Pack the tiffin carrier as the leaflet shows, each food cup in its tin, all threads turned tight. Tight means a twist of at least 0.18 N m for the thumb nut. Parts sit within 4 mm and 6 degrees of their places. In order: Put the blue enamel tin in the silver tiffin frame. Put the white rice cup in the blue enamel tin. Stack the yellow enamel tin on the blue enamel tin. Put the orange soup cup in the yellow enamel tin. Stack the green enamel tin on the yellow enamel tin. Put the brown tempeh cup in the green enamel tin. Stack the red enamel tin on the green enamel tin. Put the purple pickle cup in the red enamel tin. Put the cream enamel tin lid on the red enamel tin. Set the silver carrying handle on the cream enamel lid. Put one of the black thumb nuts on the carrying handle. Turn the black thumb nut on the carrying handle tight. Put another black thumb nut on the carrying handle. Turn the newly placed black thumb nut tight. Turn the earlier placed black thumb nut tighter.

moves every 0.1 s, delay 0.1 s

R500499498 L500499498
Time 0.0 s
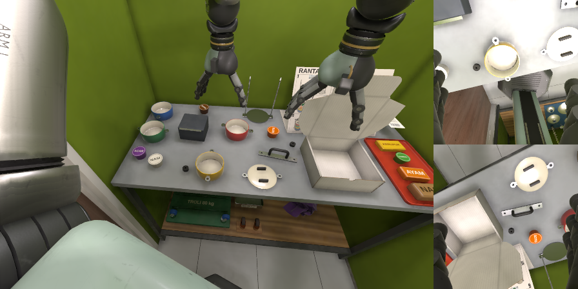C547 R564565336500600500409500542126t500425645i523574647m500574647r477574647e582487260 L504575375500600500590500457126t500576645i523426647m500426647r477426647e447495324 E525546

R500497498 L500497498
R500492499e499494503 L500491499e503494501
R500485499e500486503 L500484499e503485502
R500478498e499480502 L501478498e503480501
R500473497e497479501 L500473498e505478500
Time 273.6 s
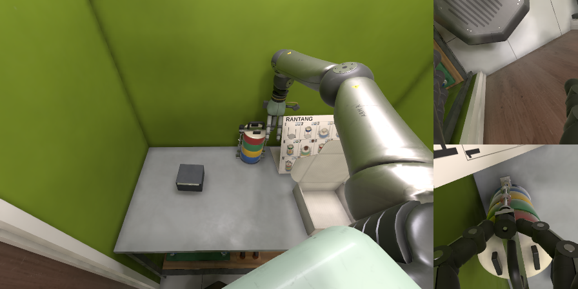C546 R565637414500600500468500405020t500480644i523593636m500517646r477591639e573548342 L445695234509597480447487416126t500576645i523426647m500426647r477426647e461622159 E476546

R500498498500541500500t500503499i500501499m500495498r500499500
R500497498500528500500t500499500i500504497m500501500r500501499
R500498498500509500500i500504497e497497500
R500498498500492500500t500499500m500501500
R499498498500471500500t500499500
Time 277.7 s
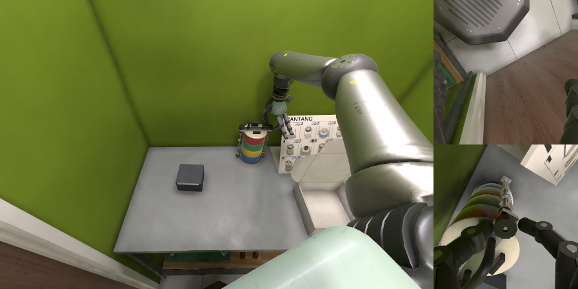C546 R565637414500600499566499425023t500479645i523600632m500520646r477603629e572543342 L445695234509597480447487416126t500576645i523426647m500426647r477426647e461622159 E476546

R500498498500525500500t500507497i500500499m500489496r500498502
R500498498500537500500t500512495i500497502m500481492r500494505
R499499498500542499500t500513495i500494505m500481492r500492506
R499499498500543499500t500513495i500495504m500481492r500493506
R499498498501543500500i500496503r500494505
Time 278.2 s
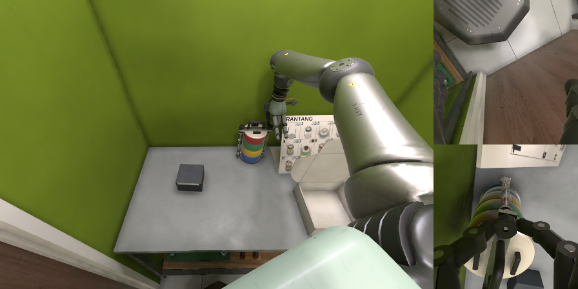C546 R565637414500600499515499401019t500481644i523593637m500518645r477596635e571547342 L445695234509597480447487416126t500576645i523426647m500426647r477426647e461622159 E476546

R500498498501543500500i500497502m500480492r500493505
R500498498500543500500i500497502e497503502
R499498498500542500500t500510497i500499501m500485495r500498501
R499498498500535500500t500503499i500501499m500495499r500503498e498500501
R499498498500526500500t500499500i500502499m500501500r500504497
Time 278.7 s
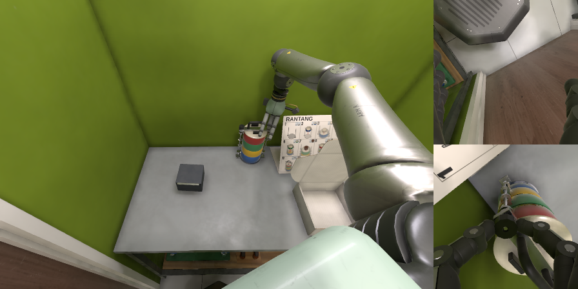C546 R565637414500600499440500420020t500480644i523590639m500518646r477589640e572548342 L445695234509597480447487416126t500576645i523426647m500426647r477426647e461622159 E476546

R499498498500514500500
R500499498500505500500t500499500r500502499
Rm500500499r500501500
Rt500499500m500501500r500501500
R499499498500499500500m500501500
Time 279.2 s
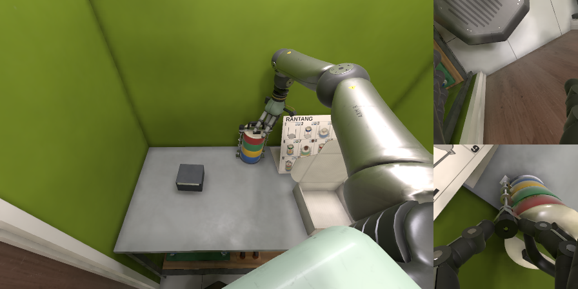C546 R566637414500600499427499432024t500479644i523590640m500520646r477594637e572548342 L445695234509597480447487416126t500576645i523426647m500426647r477426647e461622159 E476546

R499498498500494500500t500499500
R499498498501487500500
R499498498501473500500
R500499497500460500500t500499500i500505497r500503498
R500499497500454499500i500509493m500501500r500506495
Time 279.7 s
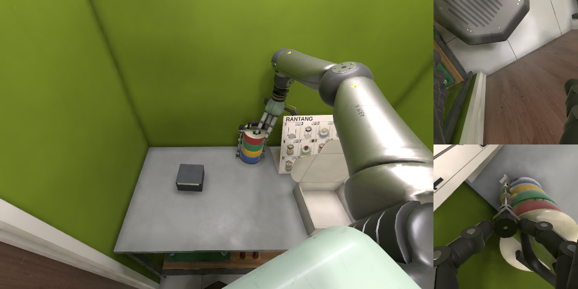C546 R565636414500600500451500413026t500478644i523590639m500521646r477594637e572547342 L445695234509597480447487416126t500576645i523426647m500426647r477426647e461622159 E476546

R499498499500454500500t500498500r500506495
R499498498500454500500t500499500i500507495
R499499498500454500500i500504496m500501500
R500499498500453500500i500503497r500504497e499496500
R500498498500454500500t500501501i500503497m500500501r500505495e500501501
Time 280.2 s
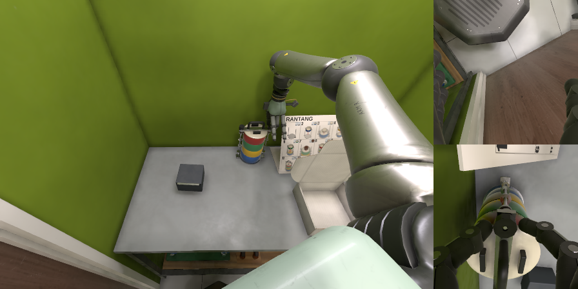C546 R565637414501600499535499406028t500476645i523599633m500522646r477598634e572543342 L445695234509597480447487416126t500576645i523426647m500426647r477426647e461622159 E476546

R500498498500463500500t500504500m500496500
R500499499500473500500m500496500r500503497
R499499499500487500500t500502500m500495500
R499498498500498500500t500499500m500496500e500504501
R499498498501506500500t500504499m500494498r500500501e501506500
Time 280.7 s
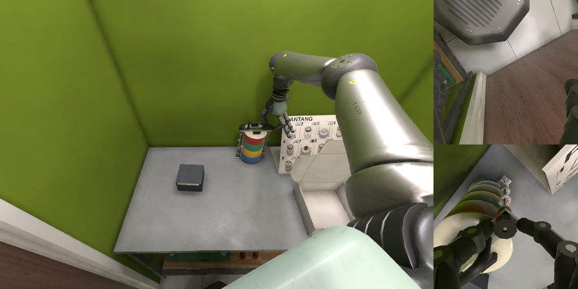C546 R565637414501600499575499434024t500478645i523599633m500519647r477603629e572544342 L445695234509597480447487416126t500576645i523426647m500426647r477426647e461622159 E476546

R499499498501511500500t500513495i500501499m500482492r500496504
R499499498500520500500t500521491i500498502m500472486r500494505
R499499498500528500500t500521491i500495504m500471485r500492507
R499498498500529500500t500521491i500494504m500471485r500493505
R500498498500526500500i500494504m500470485r500494505
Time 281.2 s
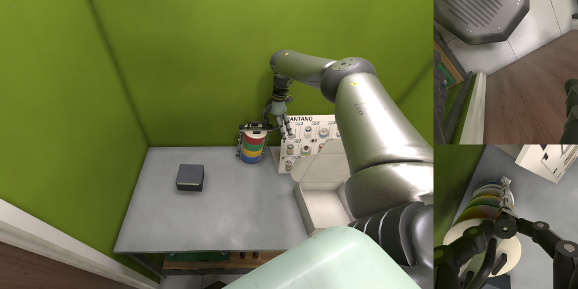C546 R565636414501600500549499413019t500481644i523595636m500517645r477597634e573546342 L445695234509597480447487416126t500576645i523426647m500426647r477426647e461622159 E476546

R500498498500516500500i500495504r500493505
Ri500493504r500493504
R499498498500501500500
Ri500496502r500496503
Ri500496502r500494503
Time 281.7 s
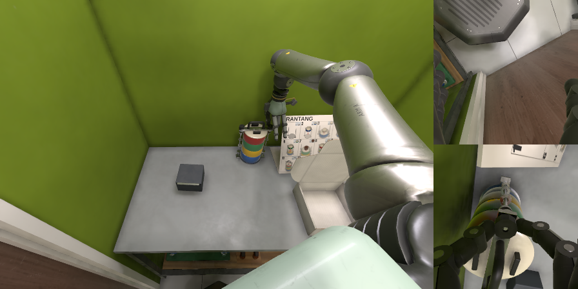C546 R565636414500600499531499405018t500481644i523585642m500517645r477587641e572547342 L445695234509597480447487416126t500576645i523426647m500426647r477426647e461622159 E476546

Ri500495502r500495503
Rt500520492r500499500
R499497498i500496502r500498501
hold
hold
R499497498501523500500
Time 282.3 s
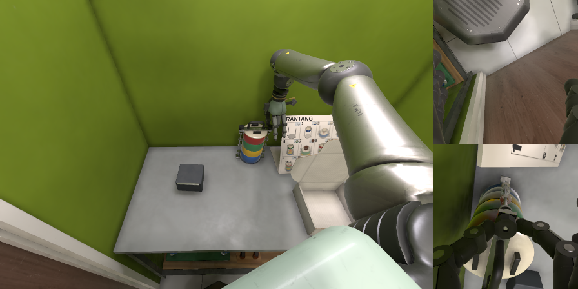C546 R565636414500600499531499405018t500481644i523579645m500517646r477582644e572547342 L445695234509597480447487416126t500576645i523426647m500426647r477426647e461622159 E476546

R499497498501542500500
R499497498500532500500t500519492i500499500m500471486
hold
hold
Rt500518492m500472486
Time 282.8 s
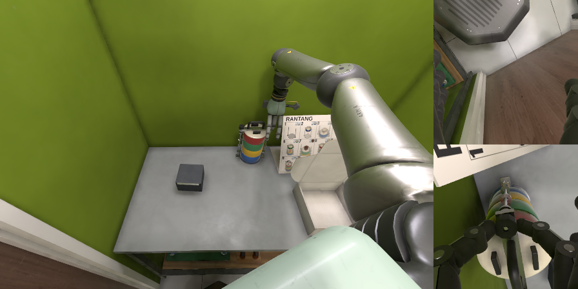C546 R565636414500600499491499400019t500481644i523578645m500517646r477581644e571548342 L445695234509597480447487416126t500576645i523426647m500426647r477426647e461622159 E476546

R499497498501504500500
R499497498501523500500e502498500
R499497498500540500500e497497501
R499497498500531500500
hold
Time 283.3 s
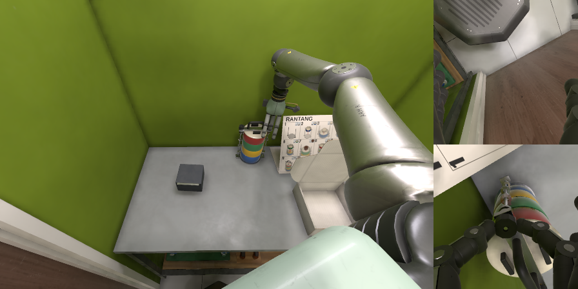C546 R565636414500600499455500411019t500481644i523578645m500517646r477581644e572547342 L445694234509597480447487416126t500576645i523426647m500426647r477426647e461622159 E476546

hold
hold
R499497497500523500500e498501502
R499497498500542500500
R499498498500531500500
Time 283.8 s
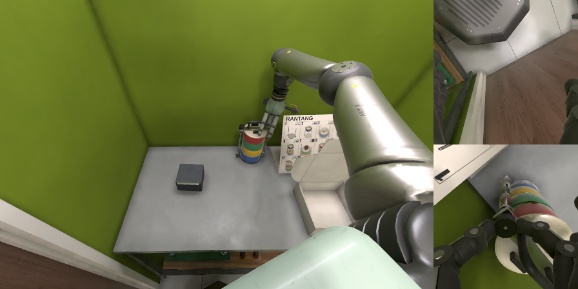C546 R565636414500600499433500425019t500481644i523578645m500517646r477581644e572548342 L445695234509597479447487416126t500576645i523426647m500426647r477426647e461622159 E476546

R499497498501511500500
hold
hold
R499498498500500499500t500513495m500479491
Rt500505499m500492498
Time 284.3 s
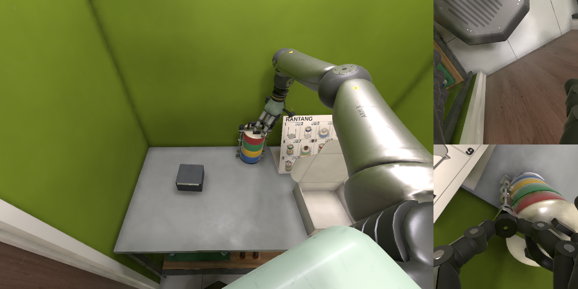C546 R565637414500600500421500439019t500481644i523578645m500517646r477582644e572549342 L445695234509597480447487416126t500576645i523426647m500426647r477426647e461622159 E476546

R499497498500499499500t500499500m500501500r500499500
R499498498500498500500r500499500
Rt500500499r500501500
Rt500500499m500501499r500501500
Rt500498500m500503500
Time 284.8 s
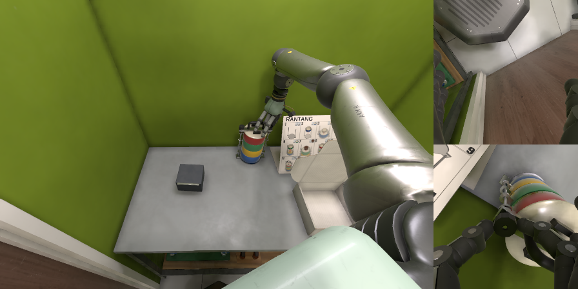C546 R565636414500600499422500437024t500478644i523578645m500520646r477582644e572549342 L445695234509597480447487416126t500576645i523426647m500426647r477426647e461622159 E476546

Rt500498500
R500498498m500502500
hold
R500499498501497500500i500505498r500503498
R500499497501492500500i500514492r500511493
R501499497500480499500i500516491r500514491
R501498497500465499500t500499500i500515490m500501501r500512492
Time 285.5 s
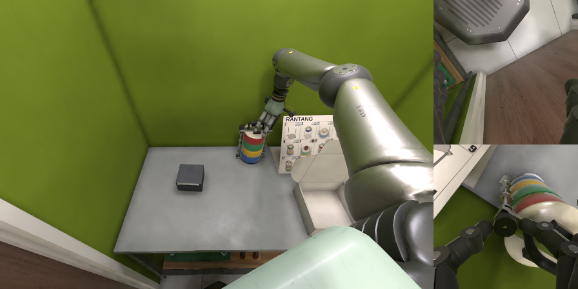C546 R565636414500600500429500430028t500477645i523585641m500522646r477588640e573548342 L445695234509597480447487416126t500576645i523426647m500426647r477426647e461622159 E476546

R499498498500455500500i500512492r500510492e502490500
R500499498500452500500i500509493r500507494
R500498498500451500500r500506495
R499498498500451500500i500502498
R499499498500452500500i500504497
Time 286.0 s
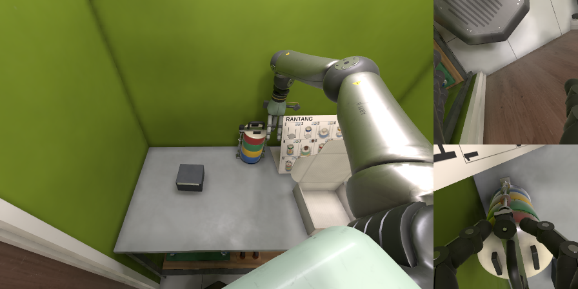C546 R566636414500600500506500400030t500476645i523599632m500523647r477602630e574543341 L445695234509597480447487416126t500576645i523426647m500426647r477426647e461622159 E476546

R499499498500452500500i500504496e499502501
R500498499500457500500t500503500i500503497m500496500
R500499498500467500500t500504500m500495500
R499499498500480500500t500504500m500495500e499504501
Rt500499500m500495500
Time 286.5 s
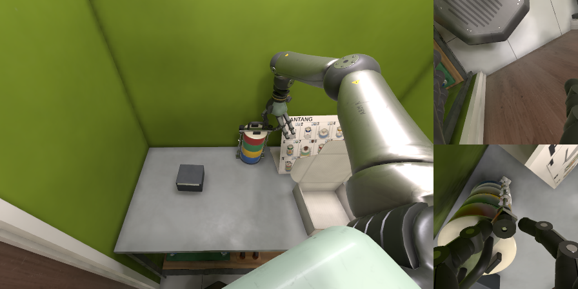C546 R565637413500600500573500432024t500478645i523602629m500520647r477603629e574544341 L445696234509597480447487416126t500576645i523426647m500426647r477426647e461622159 E476546

R500499498500501500500t500505499i500499501m500491497
R500498498500505500500t500513495i500495504m500480491r500497503
R500499499500511500500t500521491i500494505m500471485r500493506
R499498499501520500500i500494505m500473486r500493506
R499498498501519500500t500520492i500494505m500472487r500493506
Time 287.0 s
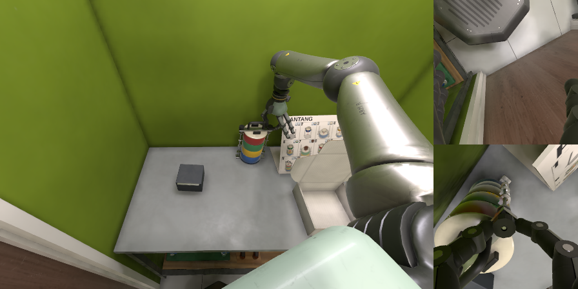C546 R566637413500600500566499425019t500480644i523598633m500516646r477599633e574545342 L445695234509597480447487416126t500576645i523426647m500426647r477426647e461622159 E476546

R500498498500510500500i500494505m500471486r500493505
Rt500520492i500493505r500494504
Ri500493504r500495503
Ri500494504r500495503
Ri500493504m500472486r500494504
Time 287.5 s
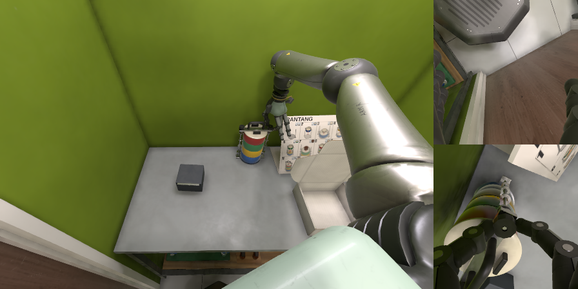C546 R566637413500600500556499417019t500480644i523588640m500516646r477589639e574545342 L445695234509597480447487416126t500576645i523426647m500426647r477426647e461622159 E476546

Ri500493504r500494503
Ri500496502
R501498498t500519492i500497501r500498501
Ri500497501r500497502
hold
Ri500497501r500498501
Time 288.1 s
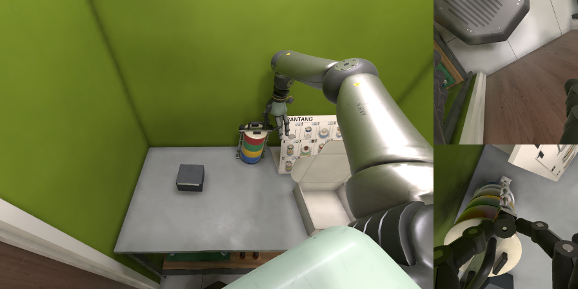C546 R566637413500600500556500417019t500480644i523580644m500516646r477581644e574545342 L445695234509597480447487416126t500576645i523426647m500426647r477426647e461622159 E476546

R500498498501504500500
R500498499501523500500
R501498499500540500500
R501498498500531500500
R501498498500512500500
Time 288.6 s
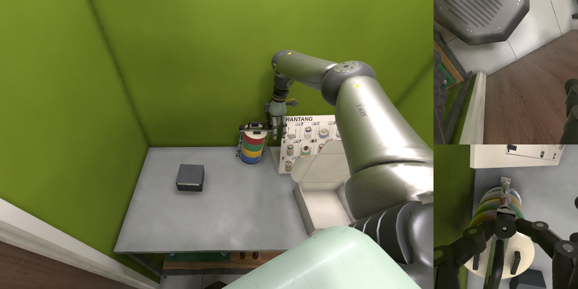C546 R566637413500600500520500402019t500480644i523578645m500516646r477581644e574547342 L445695234509597480447487416126t500576645i523426647m500426647r477426647e461622159 E476546

R501498498500503500500
hold
R501498498501505500500
R501498498501523500500
R501498498500540500500e497502501
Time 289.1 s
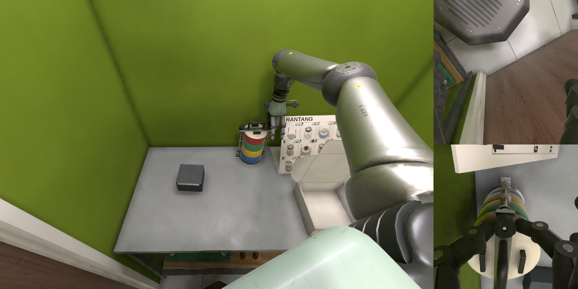C546 R566637413500600500504500400019t500480644i523578645m500516646r477581644e575548342 L445695234509597480447487416126t500576645i523426647m500426647r477426647e461622159 E476546

R501498498500531500500
R501498499500512499500
hold
hold
R501498498501515500500
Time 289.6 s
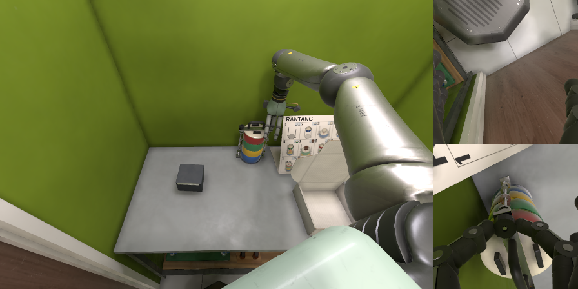C546 R566637413501600500478500403019t500480644i523578645m500517646r477581644e573548342 L445695234509597480447487416126t500576645i523426647m500426647r477426647e461622159 E476546

R501498498501527500500
R501498498500520500500
Re496498502
hold
hold
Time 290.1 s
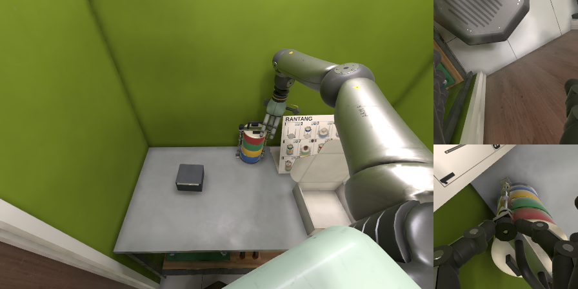C546 R566636413501600500454500411018t500481644i523578645m500517646r477581644e573547342 L445695234509597480447487416126t500576645i523426647m500426647r477426647e461622160 E476546

Rt500513495m500479491r500499500
Rt500505499m500492498
R498498499501499500500t500499500m500500501r500501500
R498498499501498500500m500501500r500501500
R498498499500498500500t500499499
R498499499500498500500m500500499
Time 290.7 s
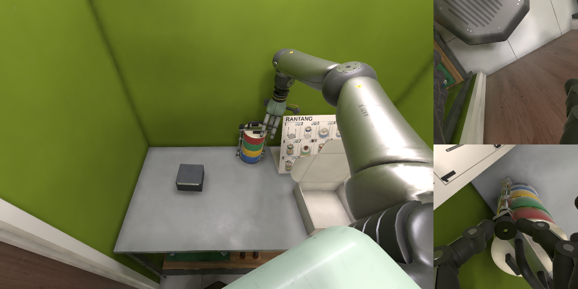C546 R566636413501600500456500410023t500479644i523578645m500519647r477581644e574547342 L445695234509597480447487416126t500576645i523426647m500426647r477426647e461622160 E476546

Rt500497500m500502499
Rt500493500i500508496m500507499r500507496
Rt500491501i500514493m500508500r500512493
Rt500494501i500514492m500506500r500512492
R500498498500499500500t500501501i500518487m500499501r500516488
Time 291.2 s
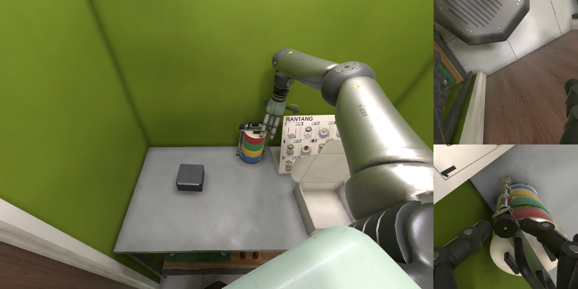C546 R566636414501600500457500410036t500472644i523587640m500526646r477589640e574547342 L445695234509597480447487416126t500576645i523426647m500426647r477426647e461622159 E476546

R500499498500494500500t500502500i500513490m500496500
R499499498500487500500t500509498i500506496m500486496r500507494
R499499498500474500500t500502500i500504497m500499500r500505496
R499499498500463500500t500503499i500501499m500495499r500502498
R500498499500458500500t500499501i500501499m500504502
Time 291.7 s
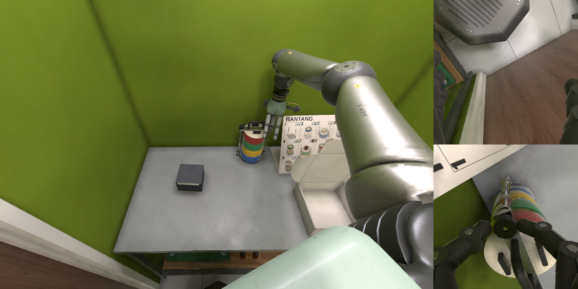C546 R566636413500600500485500401026t500476644i523602630m500520645r477601631e574546342 L445695234509597480447487416126t500576645i523426647m500426647r477426647e461622159 E476546

R500498498500456500500i500502498r500501499
R500499498500456500500
R500499498500457500500t500501500i500503498m500499500
R499498498500465500500t500504500m500495500
R499498498500474500500t500505500e499502501
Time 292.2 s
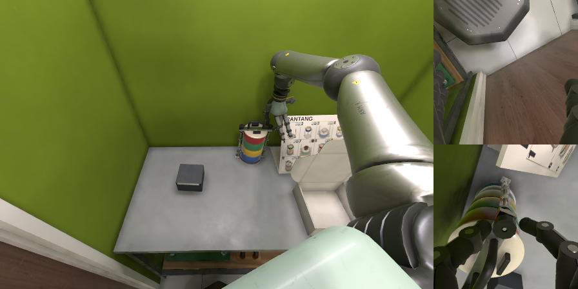C546 R566636413500600500560499420029t500476645i523601630m500522647r477602629e573543341 L445695234509597480447487416126t500576645i523426647m500426647r477426647e461622159 E476546

R499498499500487500500m500495500
R500499498500498500500t500501500m500499500
R500499498500504500500t500508497i500498502m500487495r500498502
R500499498500507500500t500515494i500494505m500475489r500494505
R500499498500515500500t500520492m500470485
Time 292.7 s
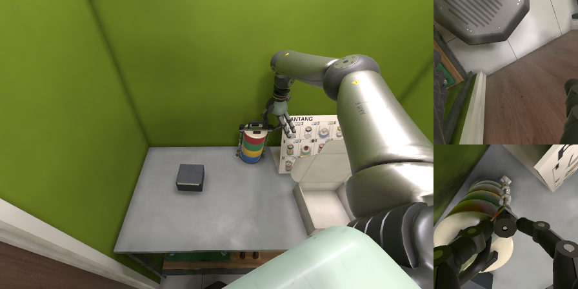C546 R566636414500600499570499429021t500479645i523602630m500517646r477602630e573544342 L445695234509597480447487416126t500576645i523426647m500426647r477426647e461622159 E476546

R499499498500521500500t500519492i500494505m500472486r500494505
R499499498501515500500t500519492i500494505r500494505
Ri500493505m500473487r500493505
R500498498500501500500t500518493i500493505m500474487r500493505
Ri500494504
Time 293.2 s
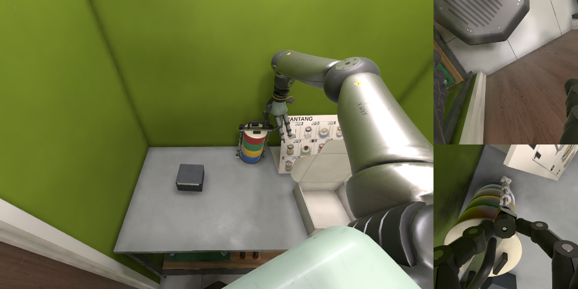C546 R566636413500600500553500415019t500480644i523592638m500516646r477592638e574545342 L445695234509597480447487416126t500576645i523426647m500426647r477426647e461622159 E476546

Ri500493504m500474488r500495503
R499498498500503500500i500495503
R500498498500514500500i500496502r500496502
R500498499500524500500i500496502r500496502
R500498499500519500500t500517493r500496502
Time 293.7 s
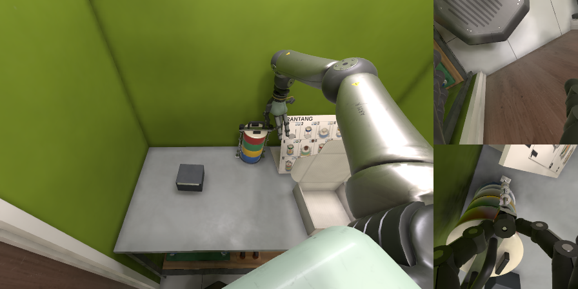C546 R566636413500600499542499409019t500480644i523584642m500516646r477585642e573546342 L445695234509597480447487416126t500576645i523426647m500426647r477426647e461622159 E476546

R499499498i500497502m500474488r500496502
hold
hold
Rt500513496i500499500m500481492r500498501
R497498498501499500500t500504499i500500499m500493498r500500499
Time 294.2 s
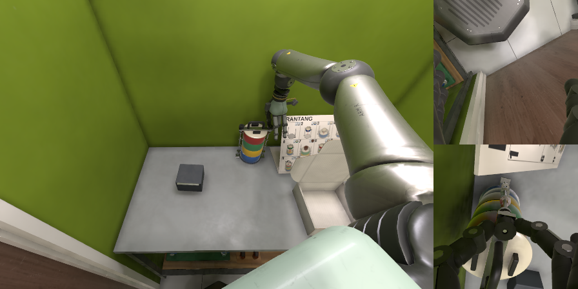C546 R566636414500600499530499405019t500480644i523581645m500516646r477581644e572546342 L445695234509597480447487416126t500576645i523426647m500426647r477426647e461622159 E476546

R497498498501498500500t500499500i500501499m500501500r500501500
R497499498500497500500r500502499
Rt500499500
R498499498500498500500m500500499
Rt500497500m500502500
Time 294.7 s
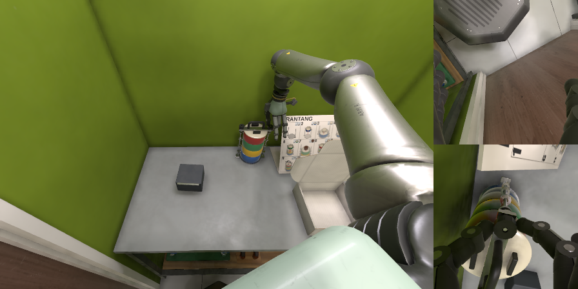C546 R566636414500600499533499406024t500478645i523582644m500519647r477582643e573546342 L445695234509597480447487416126t500576645i523426647m500426647r477426647e461622159 E476546

Rt500493500i500507496m500508500r500507496
Rt500492500i500513492m500509500r500513492
Rt500495500i500513491m500506500r500513491
R500497498t500499500i500513491m500502500r500513491
R500491498i500510493r500509493
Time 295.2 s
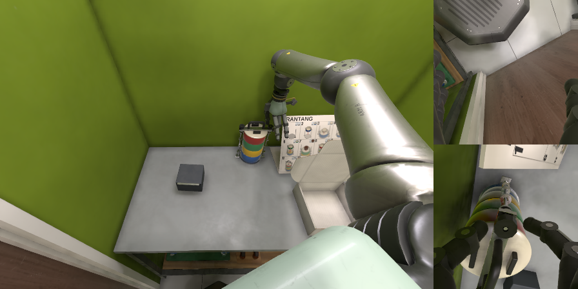C546 R566636414500600500534499406038t500471645i523595635m500527647r477595635e573546342 L445695234509597480447487416126t500576645i523426647m500426647r477426647e461622159 E476546

R499483498i500507495r500507495
R498471497i500503497
R494461497t500501500m500498500
R483458498t500502500m500497500
R470464499t500506499i500498502m500491498r500499501e478479501
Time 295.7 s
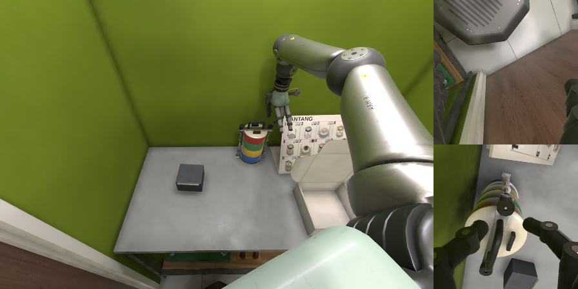C546 R563621414500600500534500406036t500472645i523602630m500525647r477602630e571538341 L445695234509597480447487416126t500576645i523426647m500426647r477426647e461622160 E476546

R458480499t500500501i500501499m500499500r500501499
R451496499t500501500
R449507499i500501499
R452512500e468505503
R463522499r500502498
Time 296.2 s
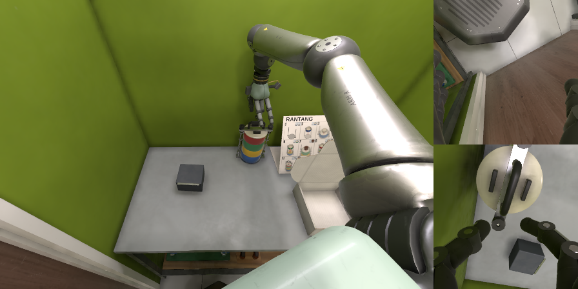C546 R538619414500600499534499406032t500474645i523603629m500524646r477601631e556536343 L445695234509597480447487416126t500576645i523426647m500426647r477426647e461622159 E476546

R475528498
R487526498
R496519499
R500510499
hold
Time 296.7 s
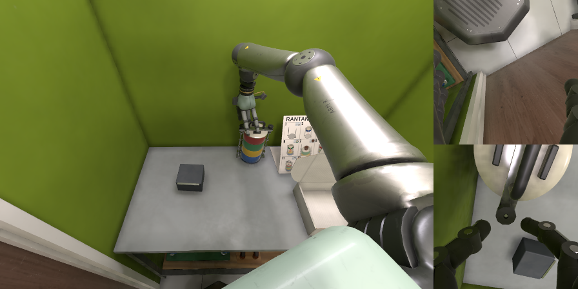C546 R531631414500600499534499406032t500474645i523602629m500524646r477601631e551542344 L445695234509597480447487416126t500576645i523426647m500426647r477426647e461622159 E476546

hold
hold
R500503498
R501509498
R501512498
R500510498
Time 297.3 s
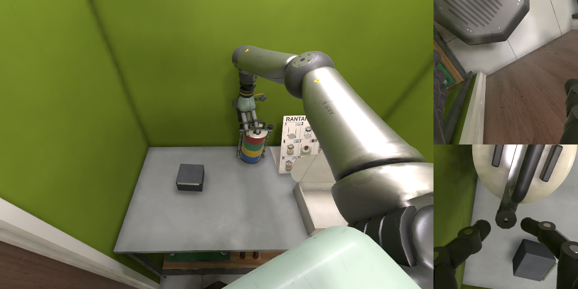C546 R531633414500600499534499406032t500474645i523602629m500524646r477601631e552544344 L445695234509597480447487416126t500576645i523426647m500426647r477426647e461622159 E476546

R500505498
R500501498
hold
hold
R500499497501498500500t500501500m500499500r500502498
R500500497501495500500t500503499i500499501m500495499r500501499
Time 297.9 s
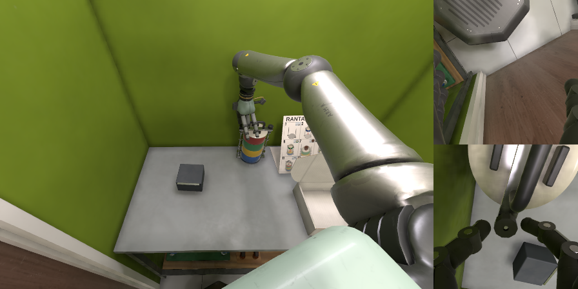C546 R531636414500600500534500406032t500474645i523602629m500524646r477601631e553545344 L445695234509597480447488416126t500576645i523426647m500426647r477426647e461622159 E476546

R500500498500494500500t500501500i500501500m500499500r500502498
R500500498500495500500t500504500m500496500
R499499498500501500500m500496501
R500499498500511500500t500504500
R500499498500529500500t500504500m500497500
